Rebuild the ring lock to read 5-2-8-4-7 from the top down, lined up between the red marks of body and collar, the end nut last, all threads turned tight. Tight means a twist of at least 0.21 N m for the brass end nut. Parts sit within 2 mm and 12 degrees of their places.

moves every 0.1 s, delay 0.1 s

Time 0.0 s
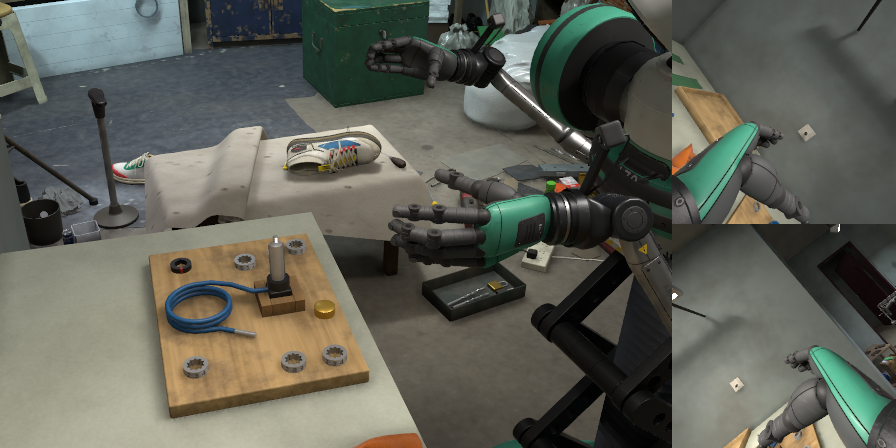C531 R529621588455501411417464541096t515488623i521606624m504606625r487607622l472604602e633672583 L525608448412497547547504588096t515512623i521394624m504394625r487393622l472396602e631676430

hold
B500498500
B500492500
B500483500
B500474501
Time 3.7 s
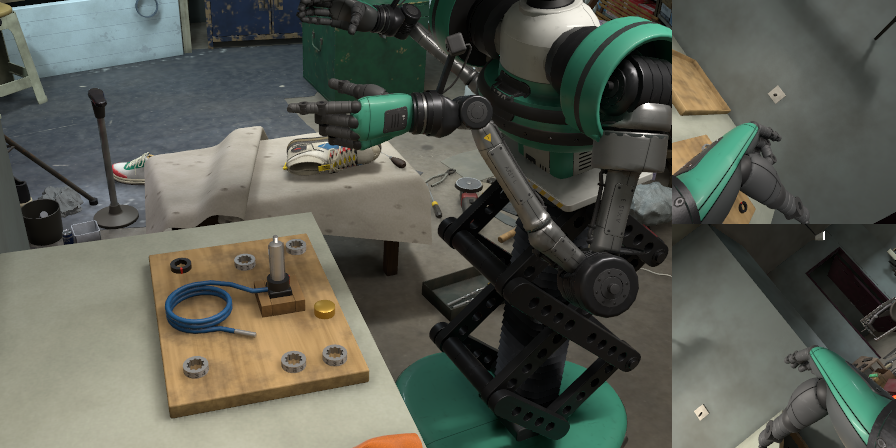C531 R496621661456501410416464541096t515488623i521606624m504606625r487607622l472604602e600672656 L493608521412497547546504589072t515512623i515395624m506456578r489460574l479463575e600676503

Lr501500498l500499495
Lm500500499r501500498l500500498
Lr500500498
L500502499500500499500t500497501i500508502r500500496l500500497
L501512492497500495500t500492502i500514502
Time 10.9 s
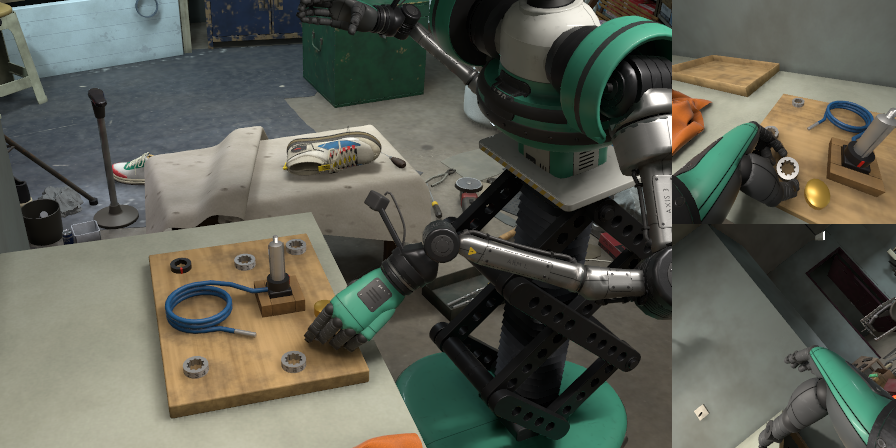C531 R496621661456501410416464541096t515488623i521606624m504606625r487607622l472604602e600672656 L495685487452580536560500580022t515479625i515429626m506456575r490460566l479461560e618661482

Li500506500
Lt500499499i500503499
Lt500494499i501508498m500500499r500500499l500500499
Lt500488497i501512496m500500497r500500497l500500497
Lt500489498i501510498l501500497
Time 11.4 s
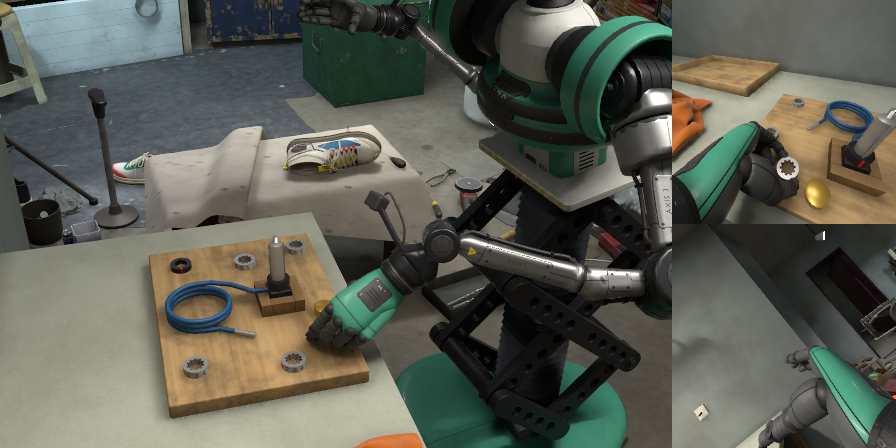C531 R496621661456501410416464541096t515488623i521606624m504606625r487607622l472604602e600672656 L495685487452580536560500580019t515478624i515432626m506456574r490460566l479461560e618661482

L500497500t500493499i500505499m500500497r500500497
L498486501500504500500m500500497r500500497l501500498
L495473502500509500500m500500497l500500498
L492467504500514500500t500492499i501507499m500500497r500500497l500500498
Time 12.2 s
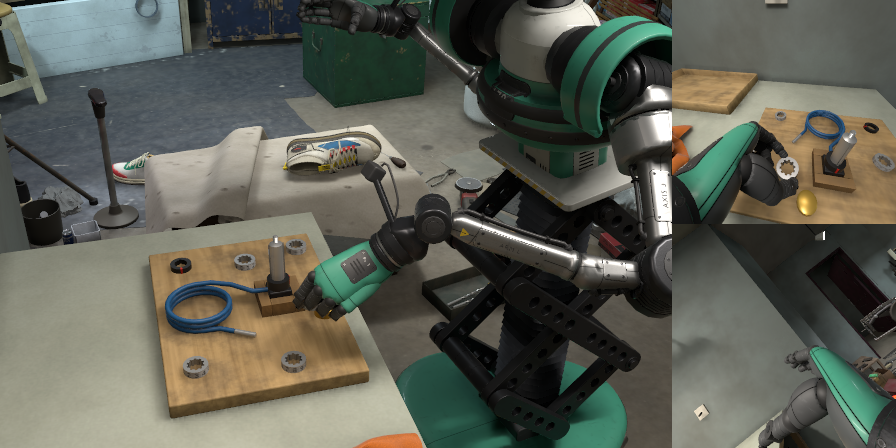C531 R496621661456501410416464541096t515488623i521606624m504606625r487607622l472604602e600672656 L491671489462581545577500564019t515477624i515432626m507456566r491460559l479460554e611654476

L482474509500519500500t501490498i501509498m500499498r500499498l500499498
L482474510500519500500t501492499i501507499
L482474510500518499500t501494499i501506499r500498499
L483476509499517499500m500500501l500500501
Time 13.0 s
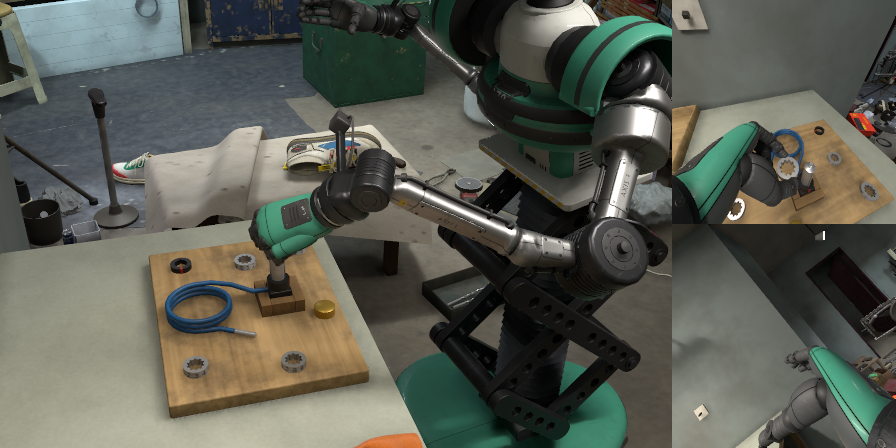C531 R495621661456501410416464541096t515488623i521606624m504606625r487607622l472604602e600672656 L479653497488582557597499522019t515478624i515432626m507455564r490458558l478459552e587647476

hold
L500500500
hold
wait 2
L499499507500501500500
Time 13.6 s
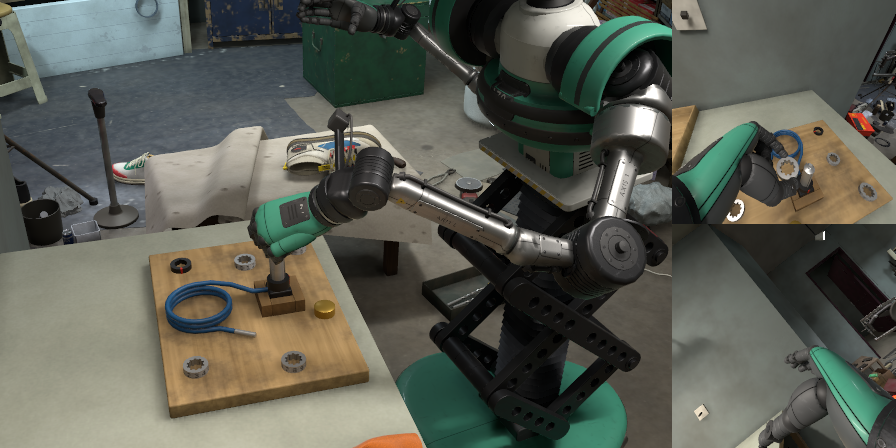C531 R496621661456501410416464541096t515488623i521606624m504606625r487607622l472604602e600672656 L479653497488581557597499522019t515478624i515432626m507455564r489458558l478459552e587647476

L497499513
L495499519500501500500
L495499520500501500500
L496500518499502500500
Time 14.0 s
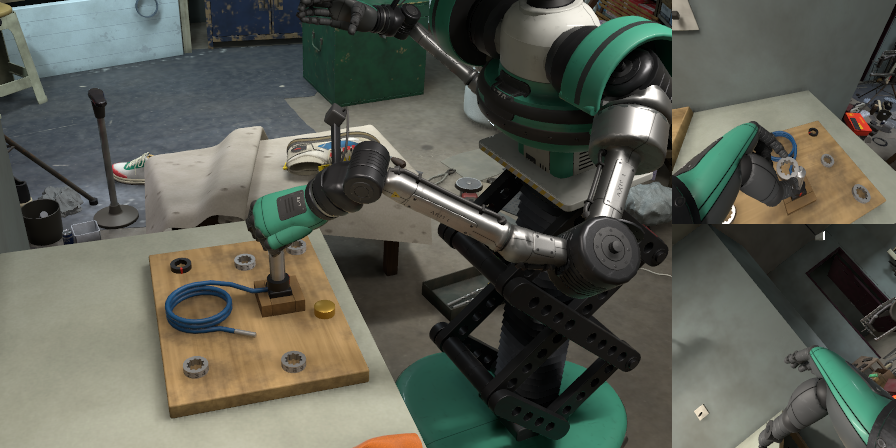C531 R496621661456501410416464541096t515488623i521606624m504606625r487607622l472604602e600672656 L478652502489581557598498521019t515478624i515432626m507455564r489458558l478459552e586647477

L497501514
L498504509500501500500
L499507504
L500510501
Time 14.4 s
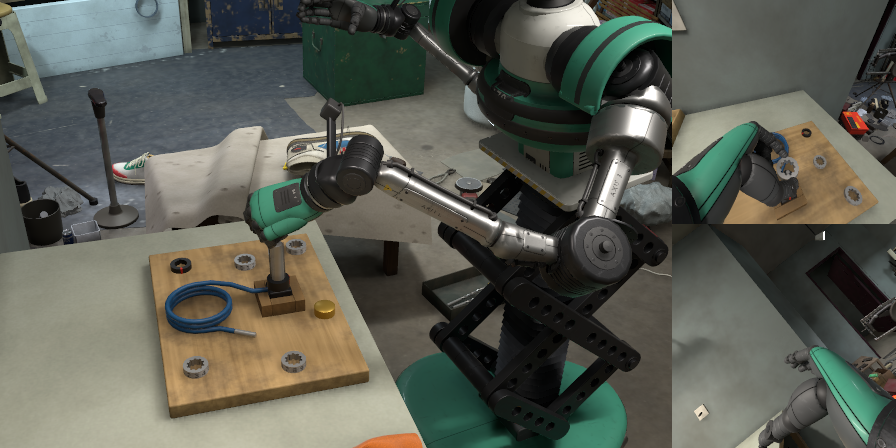C531 R496621661456501410416464541096t515488623i521606624m504606625r487607622l472604602e600672656 L477654507490582557598498519019t515478624i515432626m507455564r489458558l478459552e583648478

L500509500
L501506500
hold
hold
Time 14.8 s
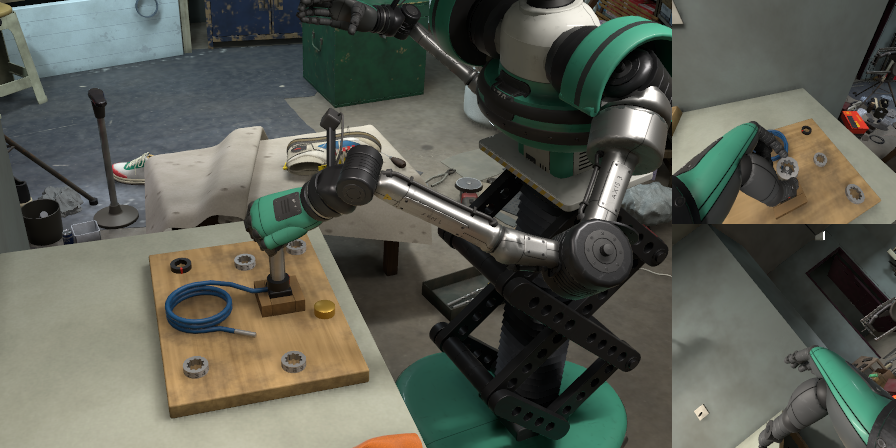C531 R496621661456501410416464541096t515488623i521606624m504606625r487607622l472604602e600672656 L477657507490582557598498519019t515478624i515432626m507455564r489458558l478459552e584649479

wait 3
L501500499500500499500
L501501499
hold
L500502500
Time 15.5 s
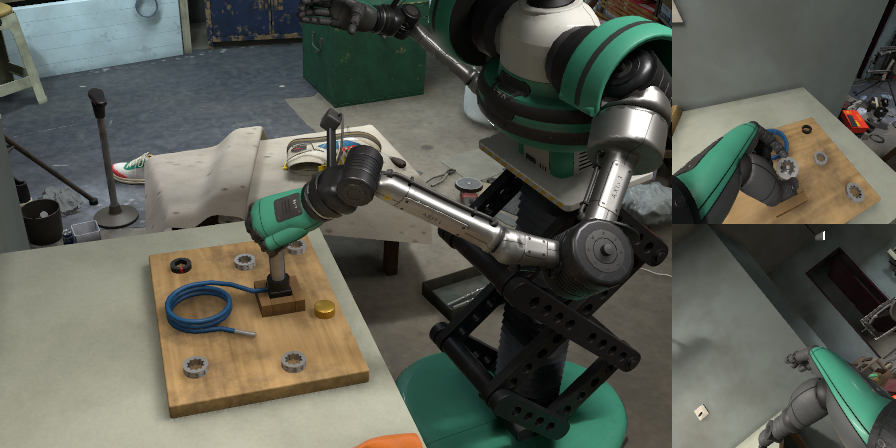C531 R496621661456501410416464541096t515488623i521606624m504606625r487607622l472604602e600672656 L477657507491582557598498519019t515478624i515432626m507455564r489458558l478459552e584649479

hold
L500502500
L500502500
L500502500
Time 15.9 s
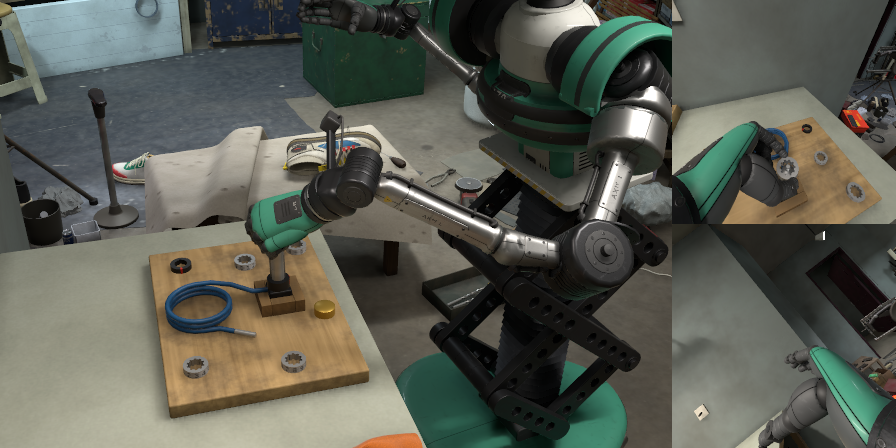C531 R496621661456501410416464541096t515488623i521606624m504606625r487607622l472604602e600672656 L477658507491582557598498519019t515478624i515432626m507455564r489458558l478459552e585649479

L501502500
L501503500
L500503500
L500503500
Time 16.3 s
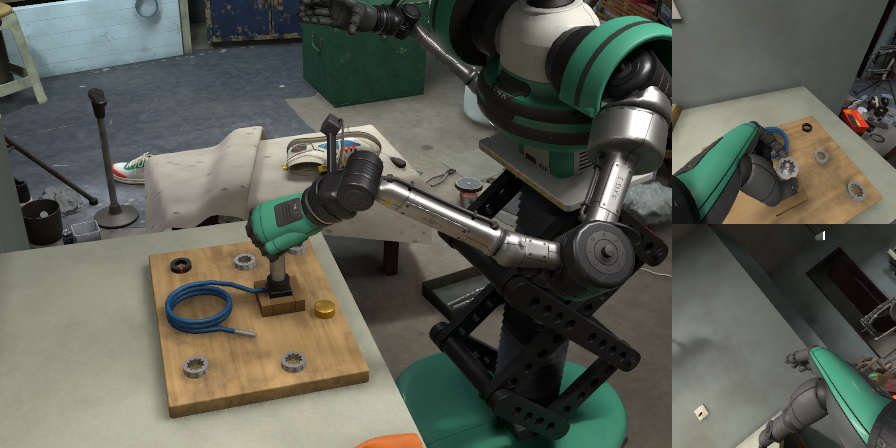C531 R496621661456501410416464541096t515488623i521606624m504606625r487607622l472604602e600672656 L477659507491582557598498519019t515478624i515432626m507455564r489458558l478459552e585650479

hold
hold
hold
L500509500
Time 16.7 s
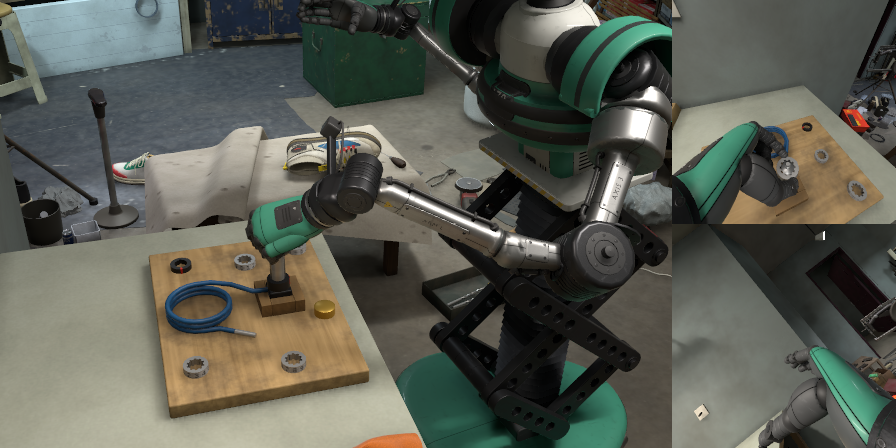C531 R496621661456501410416464541096t515488623i521606624m504606625r487607622l472604602e600672656 L477660507491582557598498519019t515478624i515432626m507455564r489458558l478459552e585650479

L500519500
L501526500
L501526500
L501522500
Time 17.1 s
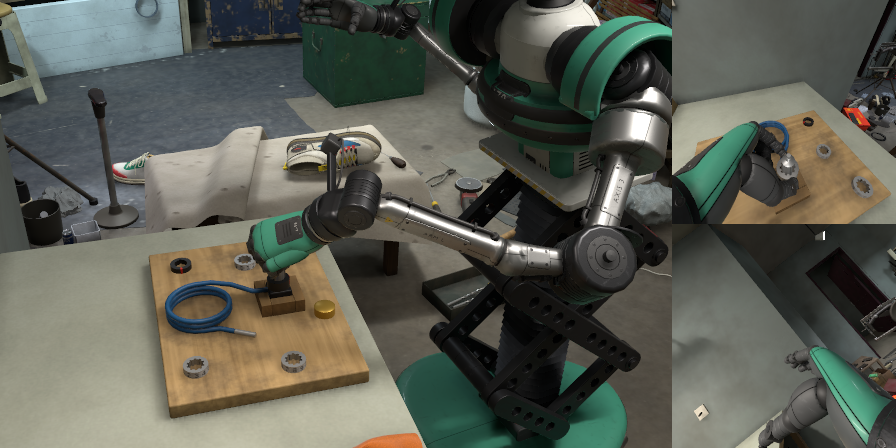C531 R496621661456501410416464541096t515488623i521606624m504606625r487607622l472604602e600672656 L477667507491582557598498519019t515478624i515432626m507455564r489458558l478459552e587652480

L501517500
L501509500t501494499m500500501
hold
hold
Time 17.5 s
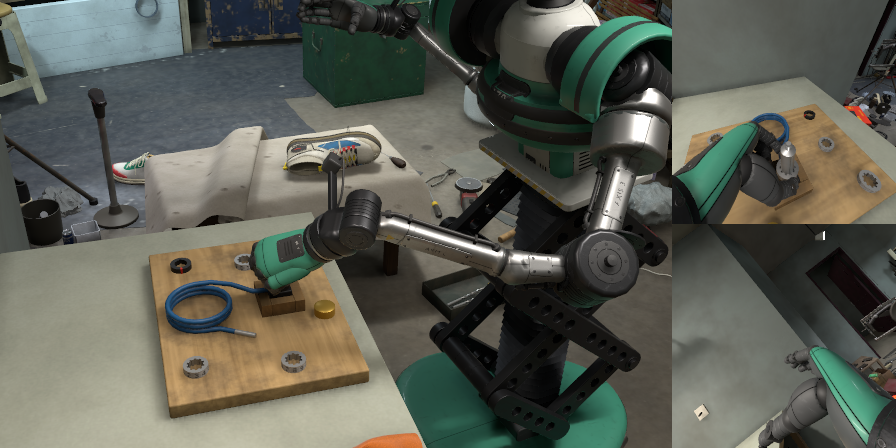C531 R496621661456501410416464541096t515488623i521606624m504606625r487607622l472604602e600672656 L478673507491582557598498519019t515478624i515432626m507455565r489458558l478459552e588655481

hold
L500499500t500497499i500503499
L500498500t499500500i500501500
Lt500501500i500499500
L500495500500499500500t500502500i500498500
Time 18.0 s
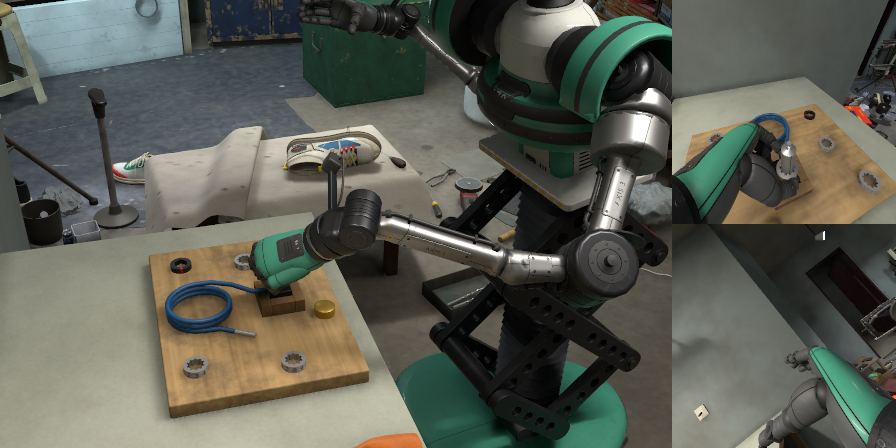C531 R496621661456501410416464541096t515488623i521606624m504606625r487607622l472604602e600672656 L478673507491582557598498519021t515478624i515431626m507455565r489458558l478459552e588655481

L501484499500495500500t500502500i500498500
L501471497500491500500t500503500i500497500
L502461497500486500500t500504500i500494500m500501503r500500502l500500502e502489490
L503459499500483500500t500503500m500501505r500500504
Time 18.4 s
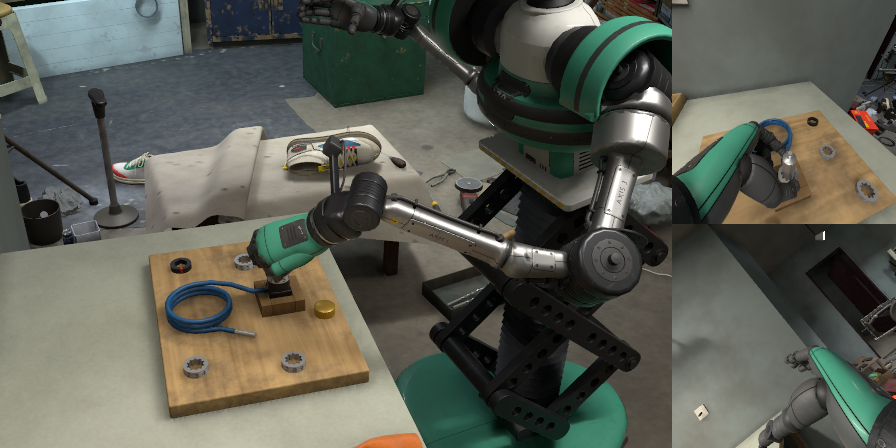C531 R496621661456501410416464541096t515488623i521606624m504606625r487607622l472604602e600672656 L478665506486582556596498528025t515481624i515428626m507455566r489458558l478459553e589653480

L504464504500481500500m500500506r500501504l501502503
L504473509500481500500m500500505r500500503l501501503
L505483516500481501500r500500502l500500503
L507492522500480501500m500500502r500500502l500500502
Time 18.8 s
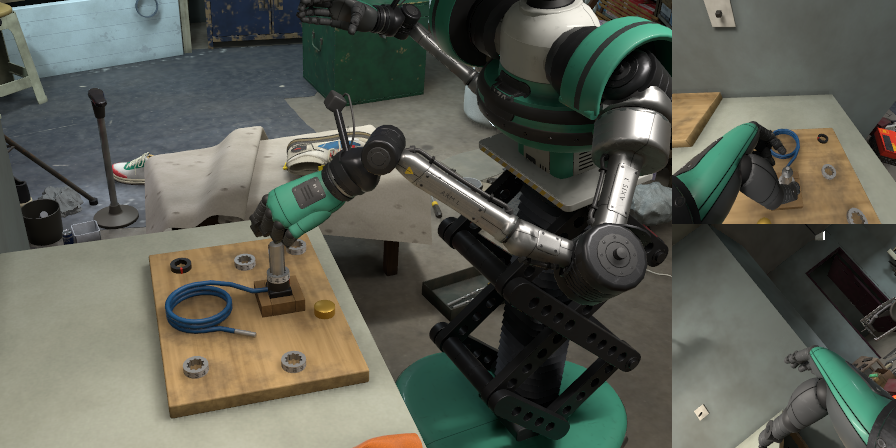C531 R496621661456501410416464541096t515488623i521606624m504606625r487607622l472604602e600672656 L479652508471582550585498552029t515483624i515424626m506456573r490459562l478460556e589650477

L509503530500480500500r500500502l500500502
L509510535500480500500
L510516539500481500500r500501501l501500501
L510519541500481501500r500501501
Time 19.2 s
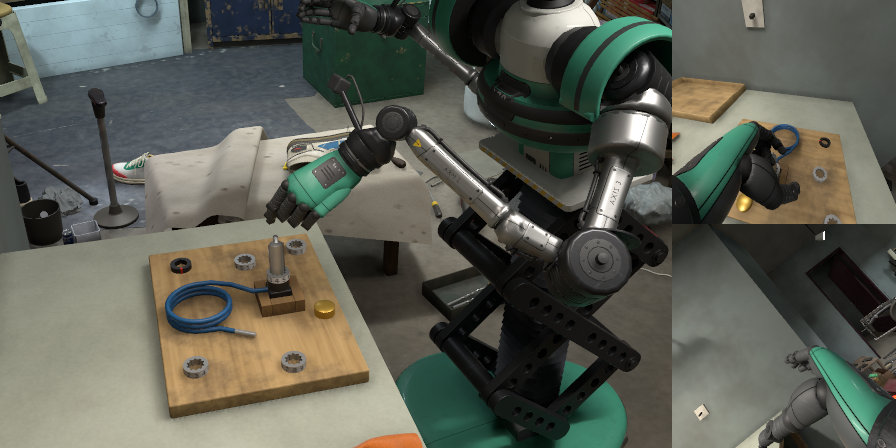C531 R496621661456501410416464541096t515488623i521606624m504606625r487607622l472604602e600672656 L482654520458581540568499574029t515483624i515423626m506456574r490459565l478460559e586654481

L510521541500481501500l501501501
L509522540500480500500
L506524535500480500500r500500501e482513532
L503527530499481500500
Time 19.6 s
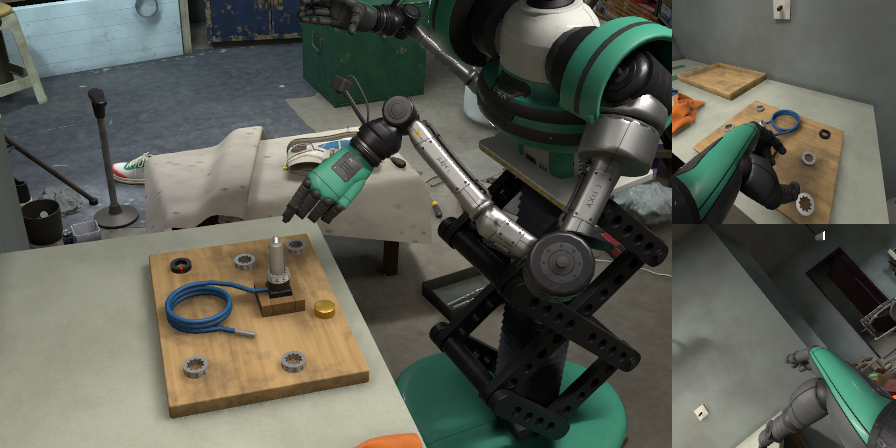C531 R496621661456501410416464541096t515488623i521606624m504606625r487607622l472604602e600672656 L485662535447580527545499589029t515483624i515423626m506456574r490460566l479461560e580662493

L500532523499481500500
L498535519499481500500
L496533512499485500500
L496527506500490500500
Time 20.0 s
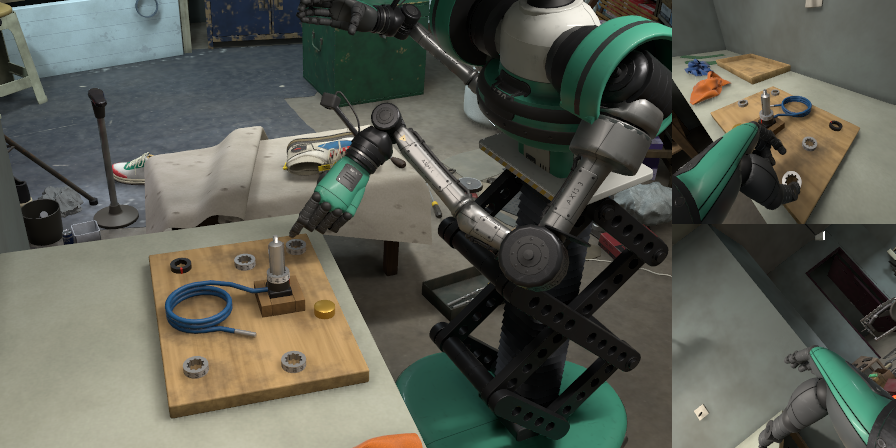C531 R496621661456501410416464541096t515488623i521606624m504606625r487607622l472604602e600672656 L485675544441580512520500598029t515483624i515423626m506456574r490460566l479461560e575667506

L497516502500495500500
L499506500
hold
hold
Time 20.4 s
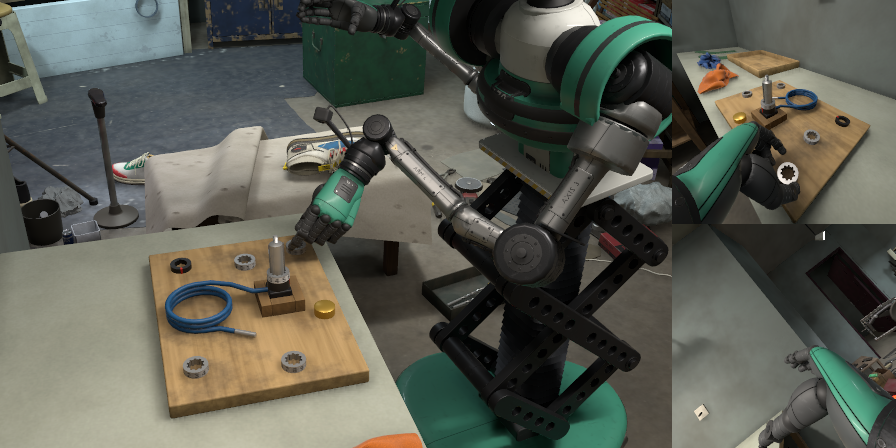C531 R496621661456501410416464541096t515488623i521606624m504606625r487607622l472604602e600672656 L483680544441580508514501599029t515483624i515423626m506456574r490460566l479461560e575669511

hold
L500501500
L500503501501500501500
L500505501e501500497
L500505501
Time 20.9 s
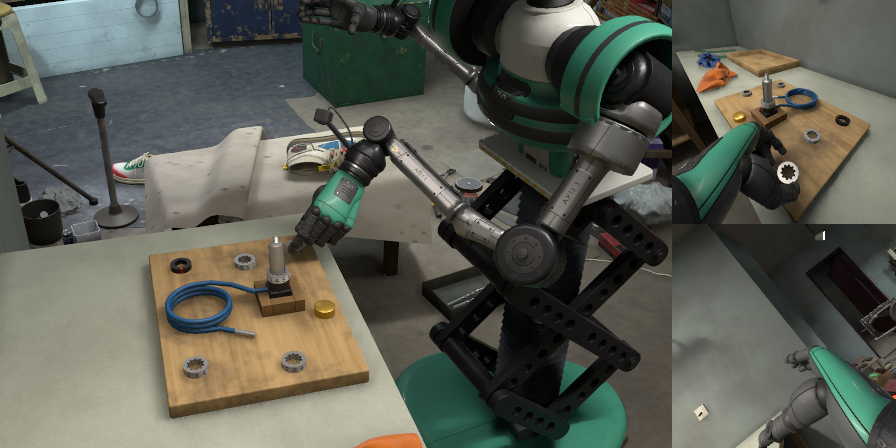C531 R496621661456501410416464541096t515488623i521606624m504606625r487607622l472604602e600672656 L483681545440580508514500599029t515483624i515423626m506456574r490460566l479461560e575669511

L500505500
L500505500
L500505500
L500504500
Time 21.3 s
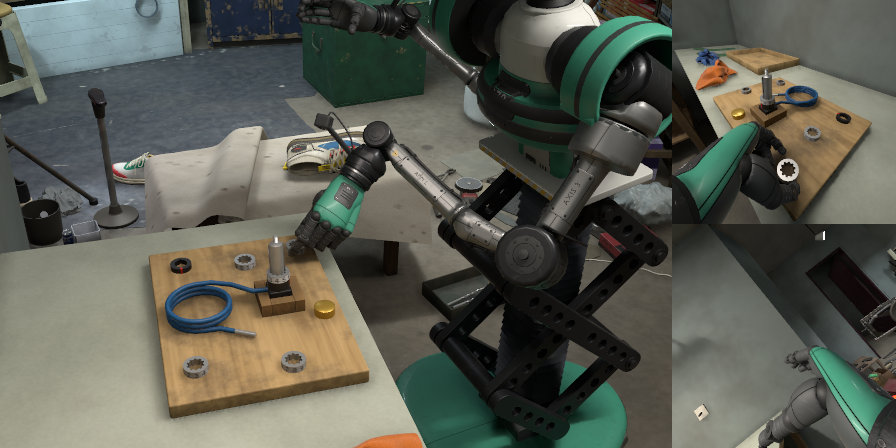C531 R496621661456501410416464541096t515488623i521606624m504606625r487607622l472604602e600672656 L483683545440580508514500599029t515483624i515423626m506456574r490460566l479461560e575669510

L500503500
L500502500
L500502500
L500502500
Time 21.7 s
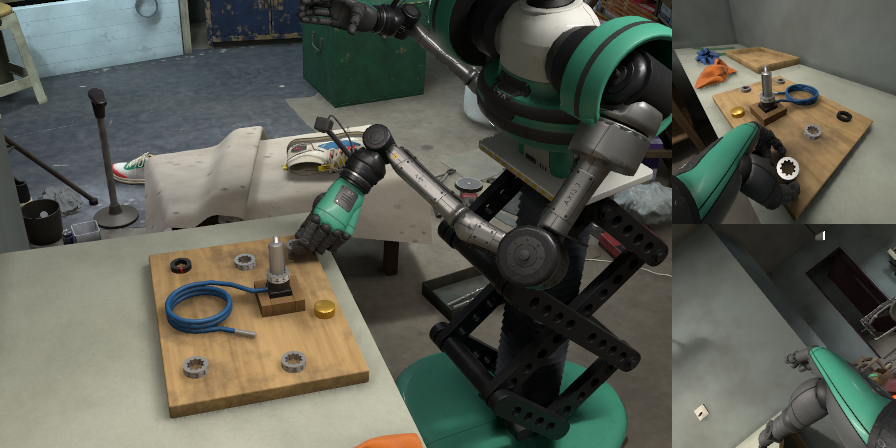C531 R496621661456501410416464541096t515488623i521606624m504606625r487607622l472604602e600672656 L483685545440580508514500599029t515483624i515423626m506456574r490460566l479461560e576670510

L500500500
hold
hold
Lt500499500
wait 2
L500500500500500499500t500498500i500503499
Lt500495500i500506500
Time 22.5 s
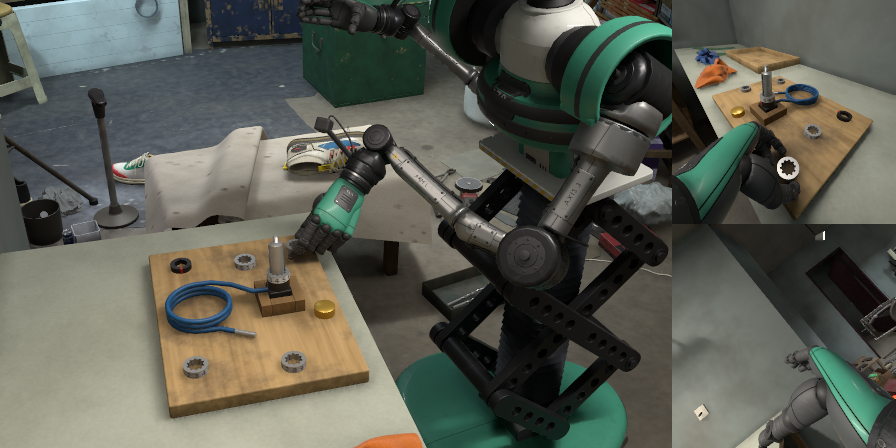C531 R496621661456501410416464541096t515488623i521606624m504606625r487607622l472604602e600672656 L483685545440580508514500599028t515483624i515423626m506456574r490460566l479461560e576670510

Li500505500
L500500500500501500500t500496500i500504500
L500500500t500496500i500505500
Li500505500
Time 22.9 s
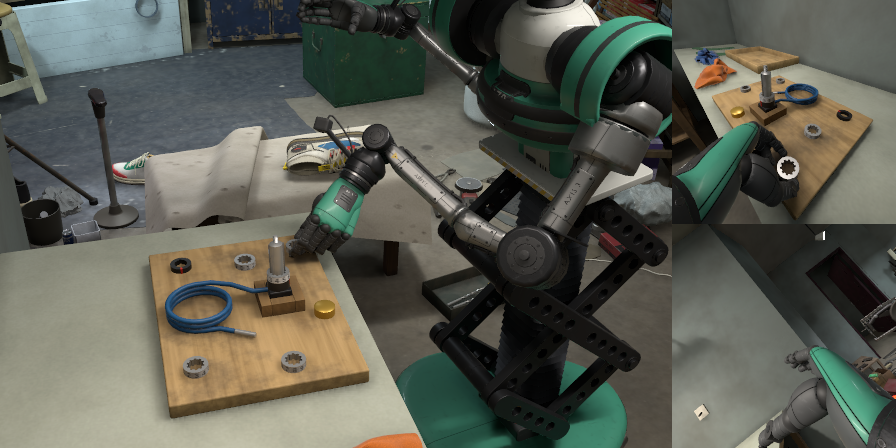C531 R496621661456501410416464541096t515488623i521606624m504606625r487607622l472604602e600672656 L483685545441580509514500599022t515479624i515429625m507456574r490460566l479461560e576670510

Lt500496500i500505500
Lt500498499i500504499
Lt500492499i501509498m500500498r500500498l500500498
L500498500500501500500t501487497i502514496m500500497r500500497
L500484500500504500500t500490498i501510498m500500497r500500497l501500497
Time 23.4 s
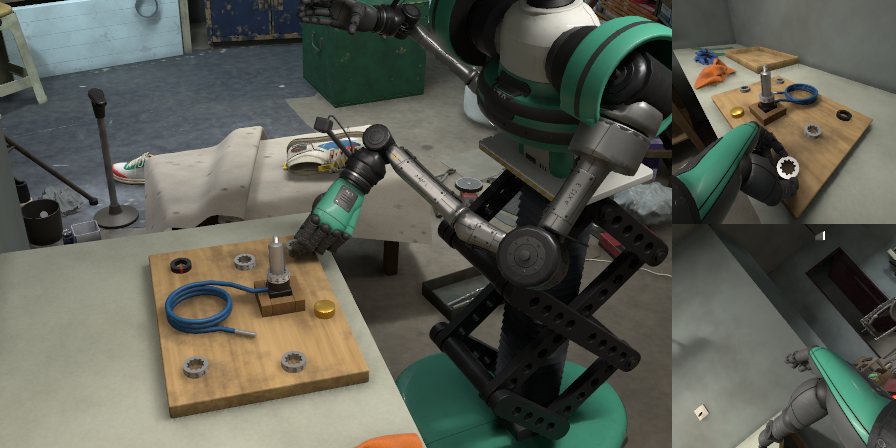C531 R496621661456501410416464541096t515488623i521606624m504606625r487607622l472604602e600672656 L483685545441580509515500599018t515477624i515432625m507456573r490460565l479461559e576670510

L499468499500509500500t500494499i500505499m500500497r500500497
L499458497500514500500m500500497r500500497l501499497
L499457495500518500500m500500497r500500497e497487478
L499460491500519500500m500500497r500500497l500500498e500485474
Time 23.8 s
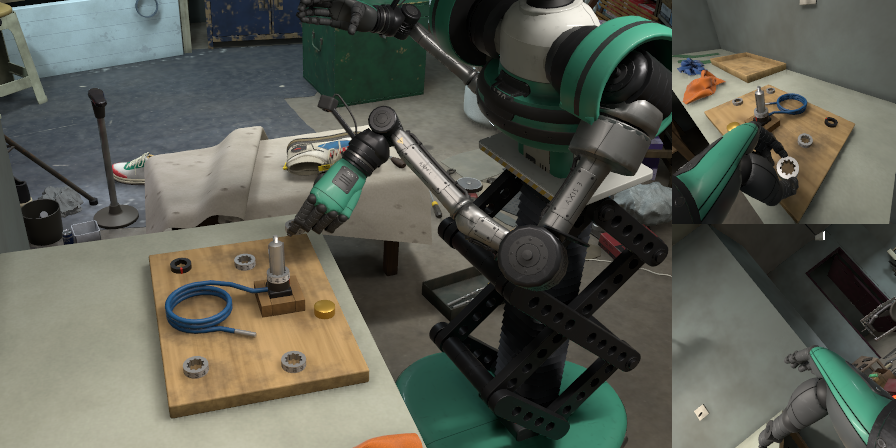C531 R496621661456501410416464541096t515488623i521606624m504606625r487607622l472604602e600672656 L483672544443580517529500596018t515477624i515431625m507456569r490460561l479460555e575668507

L498464485500520499500m500500497r500499498l500499498e503485472
L497470479501520499500i501507499e509486471
L496475473501520500500r500499499l500499499
L496480465501520500500r500499499
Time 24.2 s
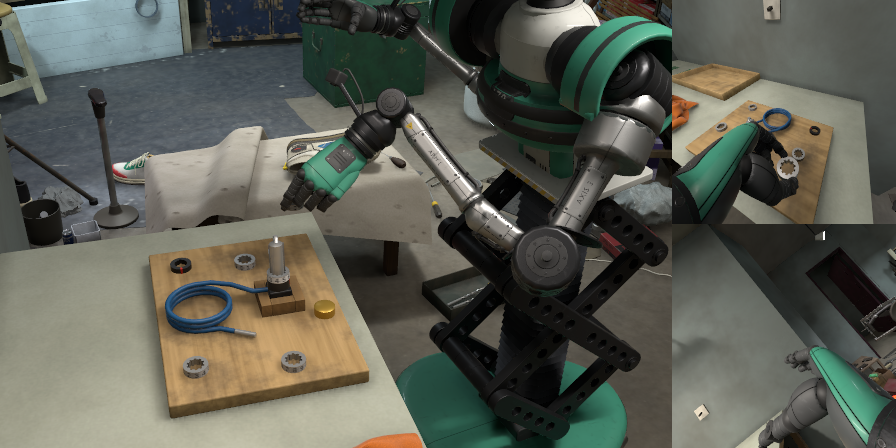C531 R496621661456501410416464541096t515488623i521606624m504606625r487607622l472604602e600672656 L483659538451581532554499584018t515477624i515431626m507456565r490459559l479459553e576662496

L496485459500520500500t501492499i501508498m500499499r500499498l500500499
L496488456500520500500t501490498i501509497m500499498
L495490455500520500500t501489498i502511497r500499498l500499499
L495490453501519500500t501487497i502512497l500499499
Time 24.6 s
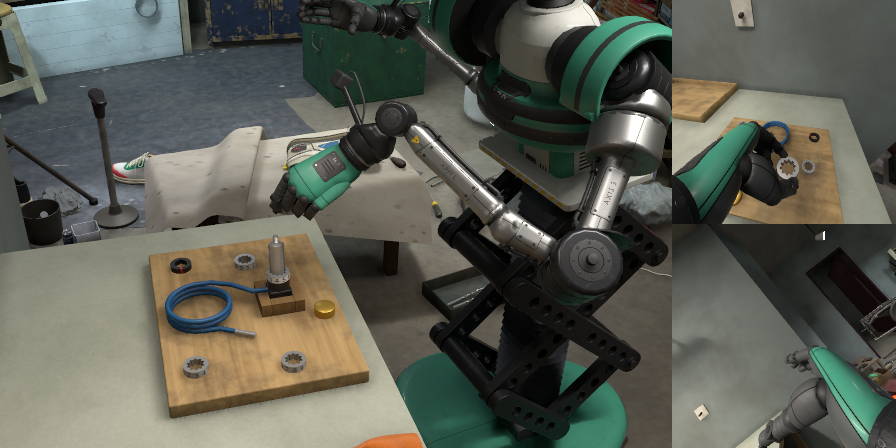C531 R496621661456501410416464541096t515488623i521606624m504606625r487607622l472604602e600672656 L481653523462581545575499566019t515477624i515432625m507455564r490458557l478459552e585656484

L495491454501519500500t501486497i502513497m500500499
L495491456500520500500
L495493459500520500500
L495495465500520500500
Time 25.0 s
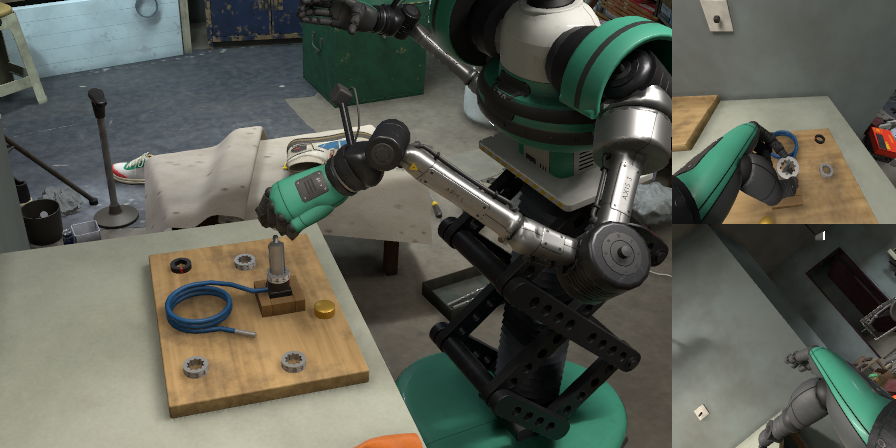C531 R496621661456501410416464541096t515488623i521606624m504606625r487607622l472604602e600672656 L480649505476581553590499543018t515477624i515432625m507455563r490457556l478458551e589649476

L495500473500519500500
L495507487500518500500
L496513498500515500500
L498511502499509500500
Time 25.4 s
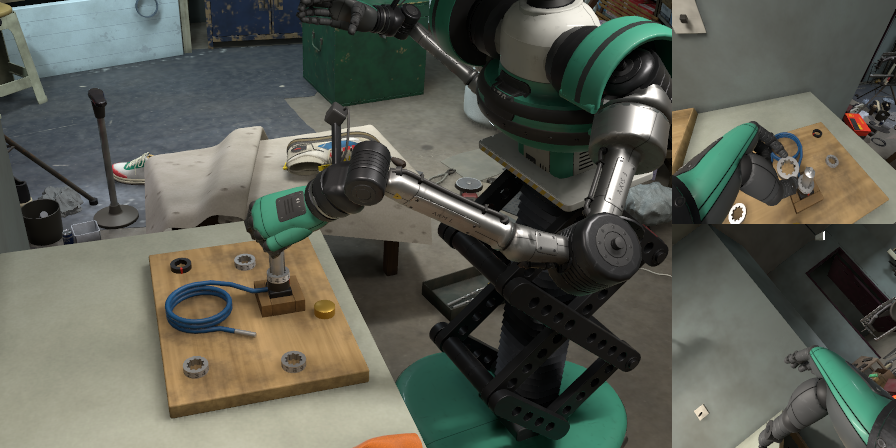C531 R496621661456501410416464541096t515488623i521606624m504606625r487607622l472604602e600672656 L478650496491581558598498518018t515477624i515432625m507455563r490457556l478458551e585645476

L499505501
Lt501491498i501509498
L500500500500500500500t501495499i500505499
Lm500500501r500500501
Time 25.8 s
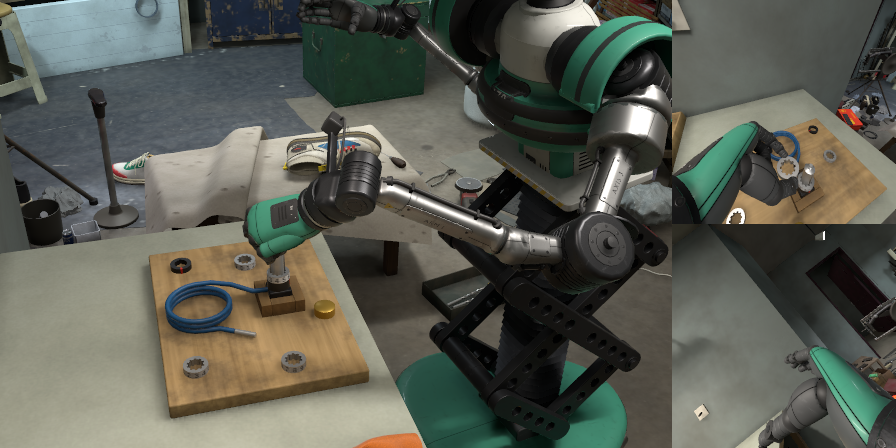C531 R496621661456501410416464541096t515488623i521606624m504606625r487607622l472604602e600672656 L478653496494581558599498513019t515477624i515432625m507455563r490457556l478458551e583645477

Lm500500502l501501501
hold
hold
L500499507
L499498514
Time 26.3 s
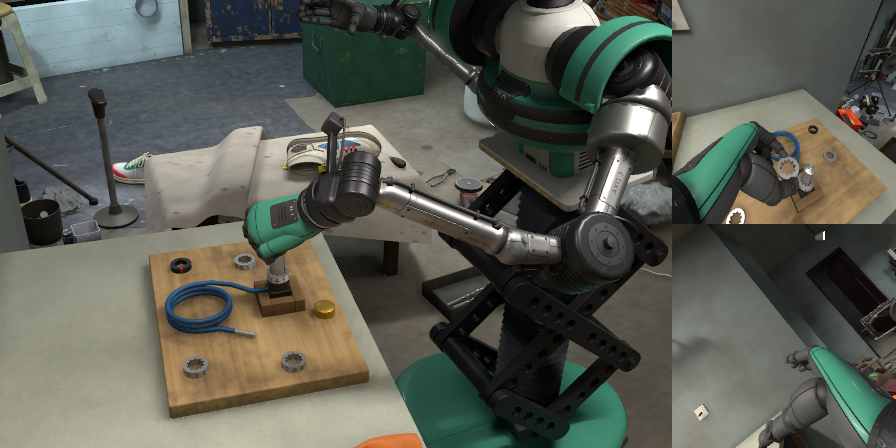C531 R496621661456501410416464541096t515488623i521606624m504606625r487607622l472604602e600672656 L478653497494581558599498512019t516477624i515432625m507455565r490457557l479459552e583645477

L498498519500501500500
L498499520
L498500518500501499500
L499502515
